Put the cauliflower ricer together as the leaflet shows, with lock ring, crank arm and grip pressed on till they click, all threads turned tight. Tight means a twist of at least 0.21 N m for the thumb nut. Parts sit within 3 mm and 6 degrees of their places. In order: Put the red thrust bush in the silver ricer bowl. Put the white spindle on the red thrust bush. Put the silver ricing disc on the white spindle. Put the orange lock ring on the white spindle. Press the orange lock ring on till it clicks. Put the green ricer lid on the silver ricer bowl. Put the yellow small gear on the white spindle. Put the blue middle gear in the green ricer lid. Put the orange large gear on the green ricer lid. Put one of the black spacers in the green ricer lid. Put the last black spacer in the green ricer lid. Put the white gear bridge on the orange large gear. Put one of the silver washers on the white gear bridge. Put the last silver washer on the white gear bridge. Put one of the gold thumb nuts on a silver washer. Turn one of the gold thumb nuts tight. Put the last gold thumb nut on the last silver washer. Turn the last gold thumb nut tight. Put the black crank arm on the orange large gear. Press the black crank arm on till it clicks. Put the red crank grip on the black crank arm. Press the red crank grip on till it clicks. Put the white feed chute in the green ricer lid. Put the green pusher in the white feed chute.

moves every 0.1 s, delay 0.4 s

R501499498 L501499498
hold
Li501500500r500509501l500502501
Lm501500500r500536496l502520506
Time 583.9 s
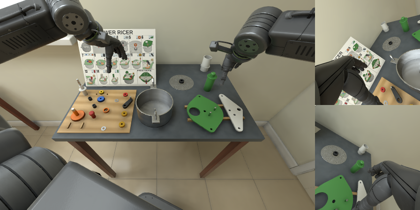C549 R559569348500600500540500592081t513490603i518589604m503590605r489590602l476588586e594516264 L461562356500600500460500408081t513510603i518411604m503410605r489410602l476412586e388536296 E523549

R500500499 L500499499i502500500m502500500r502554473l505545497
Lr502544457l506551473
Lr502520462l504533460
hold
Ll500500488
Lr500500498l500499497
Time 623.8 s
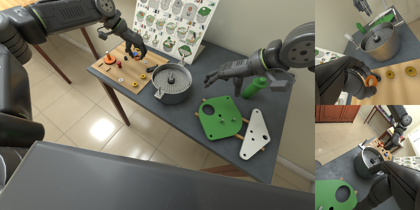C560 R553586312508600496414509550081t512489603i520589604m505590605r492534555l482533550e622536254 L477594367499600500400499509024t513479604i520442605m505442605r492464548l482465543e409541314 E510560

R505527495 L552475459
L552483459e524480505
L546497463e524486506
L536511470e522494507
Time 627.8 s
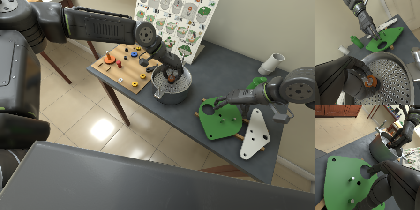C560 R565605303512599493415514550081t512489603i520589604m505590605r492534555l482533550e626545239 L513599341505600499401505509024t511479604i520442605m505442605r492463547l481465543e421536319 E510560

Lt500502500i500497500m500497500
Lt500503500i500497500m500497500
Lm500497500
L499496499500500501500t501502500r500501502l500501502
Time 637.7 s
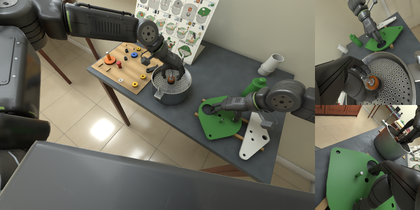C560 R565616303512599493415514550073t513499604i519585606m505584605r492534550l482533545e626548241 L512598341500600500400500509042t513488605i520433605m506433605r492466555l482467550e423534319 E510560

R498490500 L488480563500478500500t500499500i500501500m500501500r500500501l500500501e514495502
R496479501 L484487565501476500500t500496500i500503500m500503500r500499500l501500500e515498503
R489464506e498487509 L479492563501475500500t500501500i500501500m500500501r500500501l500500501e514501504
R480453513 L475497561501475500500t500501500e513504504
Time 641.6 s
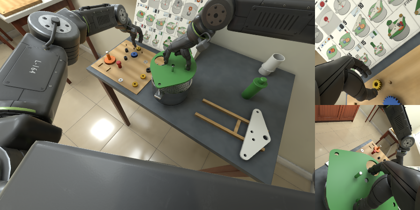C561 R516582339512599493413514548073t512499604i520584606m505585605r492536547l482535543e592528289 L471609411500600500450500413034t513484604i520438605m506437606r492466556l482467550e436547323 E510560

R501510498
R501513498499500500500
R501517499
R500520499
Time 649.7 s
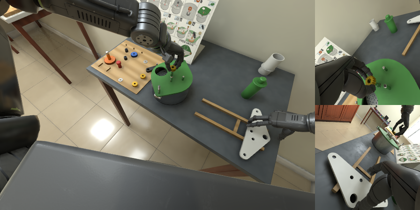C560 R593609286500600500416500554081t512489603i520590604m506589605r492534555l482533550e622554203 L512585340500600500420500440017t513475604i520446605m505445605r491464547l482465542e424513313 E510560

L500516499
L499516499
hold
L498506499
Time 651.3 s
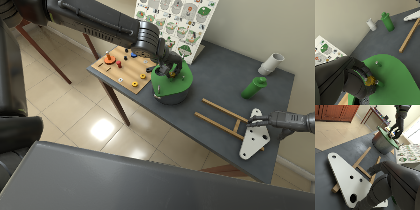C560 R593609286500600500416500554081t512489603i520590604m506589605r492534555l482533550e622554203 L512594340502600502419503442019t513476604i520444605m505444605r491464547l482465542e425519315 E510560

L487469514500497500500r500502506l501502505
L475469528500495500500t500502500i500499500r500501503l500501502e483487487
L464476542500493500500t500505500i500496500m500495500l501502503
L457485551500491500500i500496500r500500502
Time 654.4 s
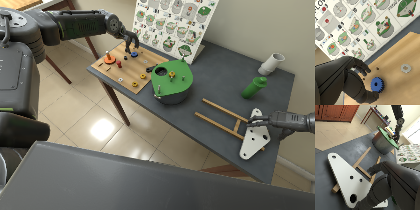C560 R593609286500600500416500554081t512489603i520590604m506589605r492534555l482533550e622554203 L465609399500600500448500414045t512489604i520432605m505431605r492466555l482467550e417542318 E510560

hold
L498508498
L498516498
L498520498
L498519498
L498513498500500501500
hold
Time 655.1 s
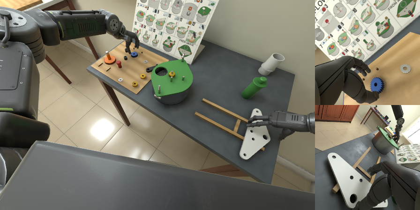C560 R593609286500600500416500554081t512489603i520590604m506589605r492534555l482533550e622554203 L465609399500600500448500415045t512489604i520432605m505431605r492466555l482467550e417543318 E510560

hold
Lt500497500i500503500m500502500
Lt500491500i500509500m500508500
Lm500509500
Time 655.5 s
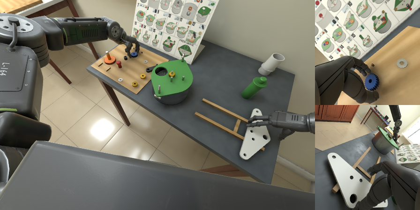C560 R593609286500600500416500554081t512489603i520590604m506589605r492534555l482533550e622554203 L465615399500600500448500415045t512489604i520432605m505431605r492466555l482467550e418546318 E510560

Lt500495500i499502500m500502500
Lt500502500i499500500m500501500
Lt500499500i500502500m500501500
Lt501494499i500505499m500504499r500500499l500500499
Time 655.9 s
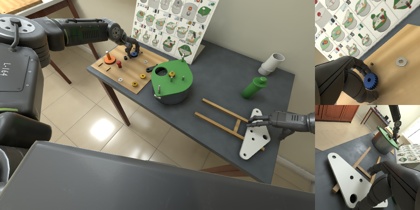C560 R593609286500600500416500554081t512489603i520590604m506589605r492534555l482533550e622554203 L465616399500600500448500415039t512487604i520435605m505434605r492466555l482467550e418546318 E510560

Lt501489498i500507499m500506499r500500497l500500498
L500498499t501489498l501500498
L500489498500501500500t501489498i499507499m500506499l501500498
L502478495500503500500t501488498r500500498l501500498
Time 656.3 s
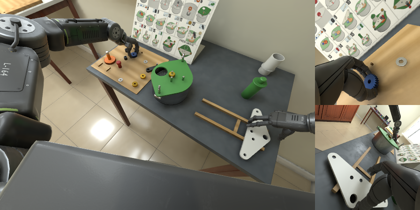C560 R593609286500600500416500554081t512489603i520590604m506589605r492534555l482533550e622554203 L465616399500600500448500415032t512484604i520439605m505438605r492466555l482467550e418546318 E510560

L509464486500507500500r500500498e490480494
L517455474500512499500r500500498l500500498e486472491
L525451463500516499500e484470489
L530453454500519500500r500500498l500500498
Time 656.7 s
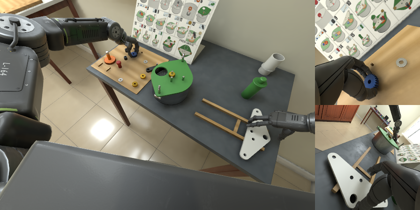C560 R593609286500600500416500554081t512489603i520590604m506589605r492534555l482533550e622554203 L465615399500600500448500415029t513482604i520441605m505440605r492467553l483467547e418546318 E510560

L534456449500522500500
L535459446499524500500
L537462445499525500500r500499499l500499499
L538465444499526500500
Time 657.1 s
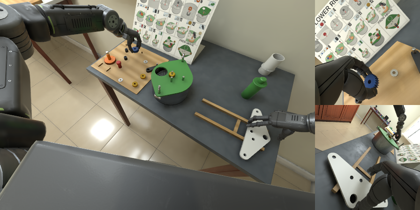C560 R593609286500600500416500554081t512489603i520590604m506589605r492534555l482533550e622554203 L471601391500600501437500422029t513482604i520441605m505440605r492467550l482467545e414538316 E510560

L539468442499526500500e499487496
L539470441499526500500e503487498
L540473440499526500500r500499499l500499499e507487500
L540476439499525500500e510489502
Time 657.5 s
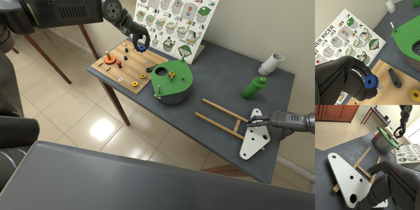C560 R593609286500600500416500554081t512489603i520590604m506589605r492534555l482533550e622554203 L482589375500600501420500440029t513482604i520441605m505440605r492466549l482466544e409531312 E510560

L541481438499524499500e513490504
L541487439499522499500
L536500445499519500500t500488498r499499499
L530512454499515500500
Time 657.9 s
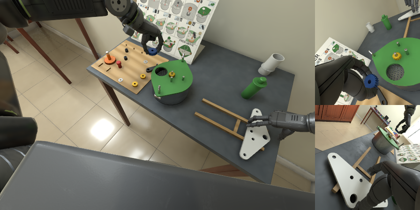C560 R593609286500600500416500554081t512489603i520590604m506589605r492534555l482533550e622554203 L495579357499600501406500465029t513482604i520441605m505440605r492465548l482465543e409527311 E510560

L519523469499510500500
L510528483
L503522492
L500513497500501499500
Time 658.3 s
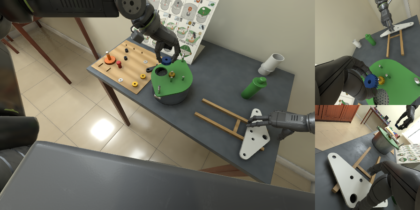C560 R593609286500600500416500554081t512489603i520590604m506589605r492534555l482533550e622554203 L507576339499600500401500487029t512482604i520441605m505440605r492465547l482465543e413524313 E510560

hold
hold
hold
hold
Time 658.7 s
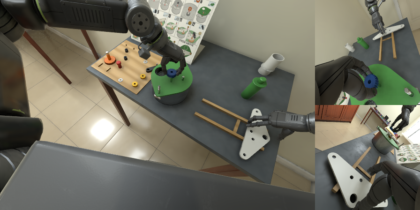C560 R593609286500600500416500554081t512489603i520590604m506589605r492534555l482533550e622554203 L511584333499600500400499494029t512482604i520441605m505440605r491464547l482465543e417527315 E510560

hold
hold
L498500499
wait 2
L501503500501500499500e502498500
L503506500502500498500
L503509500
L501511499
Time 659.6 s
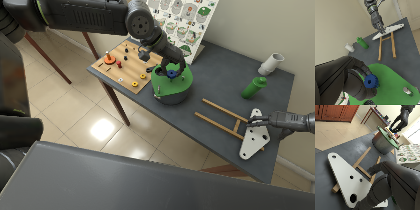C560 R593609286500600500416500554081t512489603i520590604m506589605r492534555l482533550e622554203 L511585333500600500400500494029t512482604i520441605m505440605r491464547l482465543e417528315 E510560

L499514499t502488498
L499516499
L499519499
L499516500
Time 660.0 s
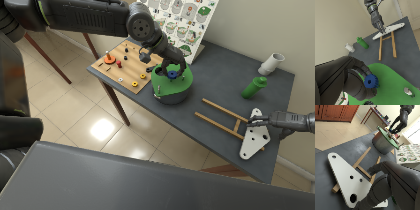C560 R593609286500600500416500554081t512489603i520590604m506589605r492534555l482533550e622554203 L512586333501600501400501494029t512482604i520441605m505440605r491464547l482465543e417527315 E510560

L499510499
hold
L499502499
hold
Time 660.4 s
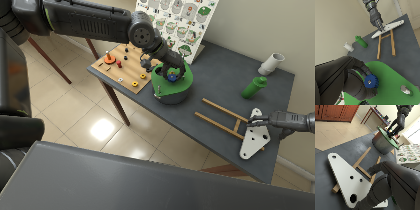C560 R593609286500600500416500554081t512489603i520590604m506589605r492534555l482533550e622554203 L512591333502600502400502494029t513482605i520441605m505440605r491464547l482465543e418529316 E510560

hold
L499500499t500494499i500503499m500503499
Lt499500500i500501500m500501500
Lt500501500i500499500m500499500
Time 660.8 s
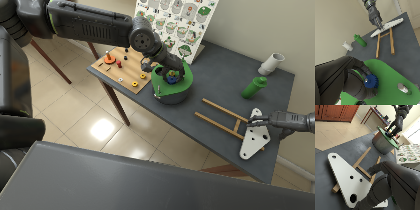C560 R593609286500600500416500554081t512489603i520590604m506589605r492534555l482533550e622554203 L512594333502600502400502494029t513482605i520441605m505440605r491464547l482465543e418530317 E510560

Lt500501500i500498500m500498500
Lt501502500i500497500m500497500
L499497499t500503500i500497500m500497500
L498488500t500509500i500492500m500492500r500500502l500501503
L495478502i500492500m500492500r500501503
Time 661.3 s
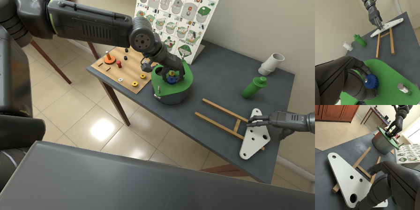C560 R593609286500600500416500554081t512489603i520590604m506589605r492534555l482533550e622554203 L512594333502600502400502494032t513484605i520440605m505439605r491464547l482465543e418530317 E510560

L484470510500498500500t500505500r500502506l501502505e486490491
L470467519500497500500t500494500i500504500m500504500r500502507l501501505
L457470528500496500500t500491500i500508500m500509500
L448477535500495500500t500497500i500501500m500501500
L442485539500495500500t500493499i499503499m500503499r500499500e468509483
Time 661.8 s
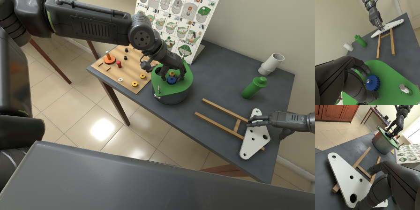C560 R593609286500600500416500554081t512489603i520590604m506589605r492534555l482533550e622554203 L512591333502600502400502494046t513491605i520432605m505432605r491465549l481466545e417530316 E510560

L440490540500494501500t500496500i500505500m500505500e472509484
L439495540499494501500t500496500i500505500m500505500e475510485
L439497540499494501500t500501500i500499500m499500500r500500501e479511487
L439500541500494501500t500494499i500502499m500502499r500501500e484510490
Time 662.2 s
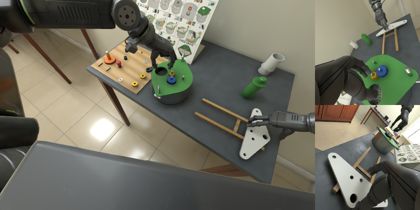C560 R593609286500600500416500554081t512489603i520590604m506589605r492534555l482533550e622554203 L501582341502600502401502490037t513486605i520436606m505436605r491467555l482467549e409529312 E510560

L439502541500493501500t500498500i500502500m500502500e487511492
L439505541500493501500t500496499e491511495
L439508541500493501500t500493499i499504500m500504500r500499498l500500499e495511498
L440510541500493500500t500501500i500500501m500500501r500499500l500500501e499510501
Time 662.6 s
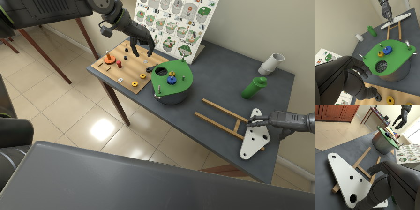C560 R593609286500600500416500554081t512489603i520590604m506589605r492534555l482533550e622554203 L484579353501600501401501484030t513482605i520440605m505440605r491466555l482467550e400532307 E510560

L440513540500494501500i500499500m500499500r500500501l500500501e504510505
L441517540500494501500e508513508
L444521538500494501500e513514513
L450529534500495501500e517517516
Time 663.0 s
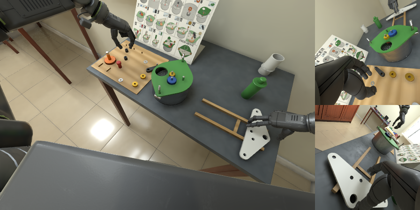C560 R593609286500600500416500554081t512489603i520590604m506589605r492534555l482533550e622554203 L463581368501600500403501477023t513477604i520442605m505442605r491467555l482467549e396536304 E510560

L458536528501496501500e518519517
L472538519501497501500
L485535510
L494525503
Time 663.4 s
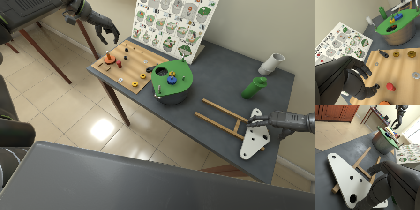C560 R593609286500600500416500554081t512489603i520590604m506589605r492534555l482533550e622554203 L446585379501600500404501471026t513480604i520441605m505441605r492466555l482467550e398540306 E510560

hold
hold
hold
hold
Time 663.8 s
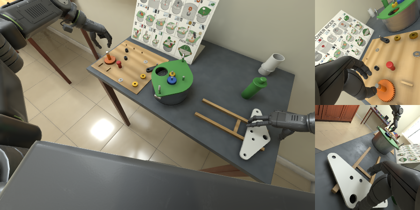C560 R593609286500600500416500554081t512489603i520590604m506589605r492534555l482533550e623554203 L433597388501600500406501467026t513480604i520441605m505441605r491466556l482467550e403546310 E510560

L500500499
hold
hold
L501499499
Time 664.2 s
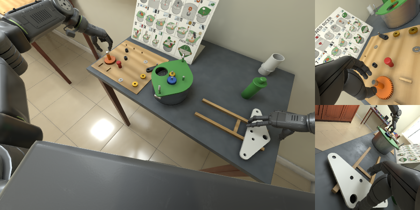C560 R593609286500600500416500554081t512489603i520590604m506589605r492534555l482533550e622554203 L433600389500600500406500466026t513480604i520441605m505441605r492466556l482467550e403547310 E510560

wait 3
L499510498
L499521497
L499526497
L499524498
L499516498
hold
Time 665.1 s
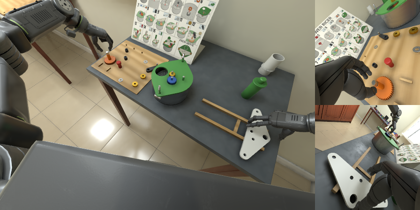C560 R593609286500600500416500554081t512489603i520590604m506589605r492534555l482533550e622554203 L433601389500600500406500466026t513480604i520441605m505441605r492466556l482467550e403548310 E510560

hold
L500500499t500498500i500502500m500503500
Lt500496500i500505500m500505500
Lt500496500
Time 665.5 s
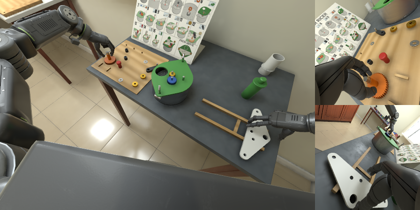C560 R593609286500600500416500554081t512489603i520590604m506589605r492534555l482533550e623554203 L433609388500600500406500466026t513480604i520441605m505441605r491466556l482467550e403551311 E510560

Lt500496500i500505500m500505500
Lt500497500i500505500m500505500
Lt500497500i500505500m500505500
Lt500497500i500505500m500505500
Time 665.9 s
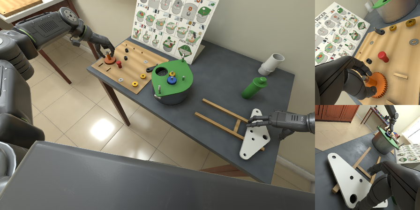C560 R593609286500600500416500554081t512489603i520590604m506589605r492534555l482533550e622554203 L433610388500600500406500466023t513478604i520443605m505443605r491466556l482467550e403552311 E510560

Lt499500500i500502500m500501500
Lt500496499i500501499m500502499r500500499l500500499
Lt501491498i499502499m500503498r500500497l501500498
L500498499
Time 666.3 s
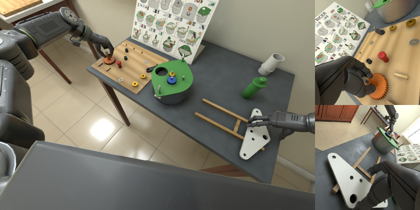C560 R593609286500600500416500554081t512489603i520590604m506589605r492534555l482533550e622554203 L433610388500600500406500466013t513474604i520449605m505449605r491466556l482467550e403552311 E510560

L500489499t501491498i499504499m500505498l501500498
L503477497t500492498i499505499r500500498l501500498
Re500501501 L511462492500501500500t500493498r500500498e492480495
L522452485500502500500r500500498l500500498e489473492
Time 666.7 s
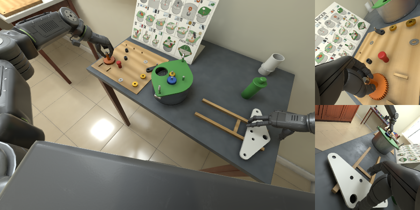C560 R593609286500600500416500554081t512489603i520590604m506589605r492534555l482533550e622554203 L433610388500600500406500466011t513474604i520451605m505450605r492466554l482467549e403552311 E510560

L535449478500503500500
L544451472500503500500t500491497i500504498m499506498r500500498l500500498
L551456469500503499500t500490497i500505498r500500498
L555460466499504499500t500488496m499506497l500499498
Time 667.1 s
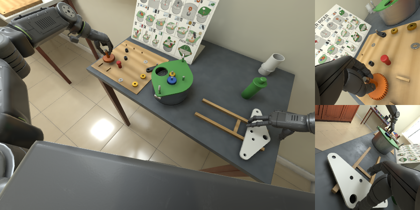C560 R593609286500600500416500554081t512489603i520590604m506589605r492534555l482533550e623554203 L434604388500600500406500466010t513473604i519451605m506450605r492467552l483467547e402549310 E510560

L558465464499504499500r500499498e501479497
Re501497501 L559469463499505500500m500506497e505479500
L560472463500504500500l500499499e509480503
L561474462500505499500e513481506
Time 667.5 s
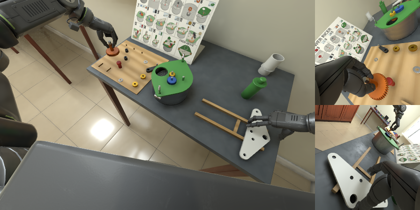C560 R593609286500600500416500554081t512489603i520590604m506589605r492534555l482533550e622555203 L446589380500600501405500469009t513473604i520452605m505450606r492467550l482467545e398541306 E510560

L562477462500505499500e517481508
L562479462499505499500r500499500
L563482462499504499500
L564484461500504499500
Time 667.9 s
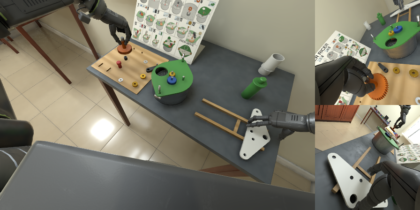C560 R593609286500600500416500554081t512489603i520590604m506589605r492534555l482533550e622554203 L465578369499600500404500474008t513472604i520452605m505450605r492466548l482466543e398534306 E510560

L564487461500504500500e532481513
L564489460500504500500r499499499e536478512
L563494460500504499500e540479512
L562499461500504499500e543482512
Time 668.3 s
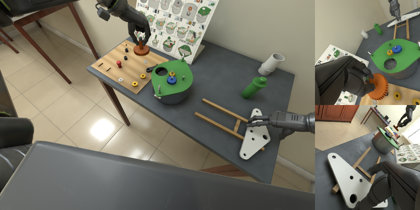C560 R593609286500600500416500554081t512489603i520590604m506589605r492534555l482533550e622554203 L485571358500600500402500478008t513472604i520452605m505450605r492465548l482465543e404528308 E510560

L556509465e541488511
L547518471500502499500e538494511
L531527480e527502509
L516530489500501499500e515506507
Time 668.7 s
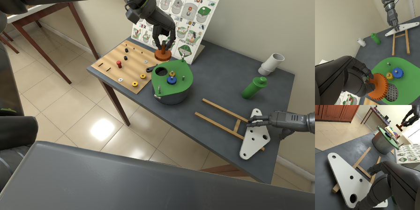C560 R593609286500600500416500554081t512489603i520590604m506589605r492534555l482533550e622554203 L506568346499600500402499483008t513472604i520452605m505450605r491464547l482465543e415521312 E510560

L505523495
hold
hold
hold
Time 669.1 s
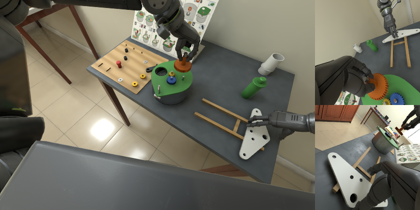C560 R593609286500600500416500554081t512489603i520590604m506589605r492534555l482533550e622554203 L522573336500600500401500485008t513472604i520452605m505450605r491464547l482465543e427518316 E510560

hold
hold
hold
hold
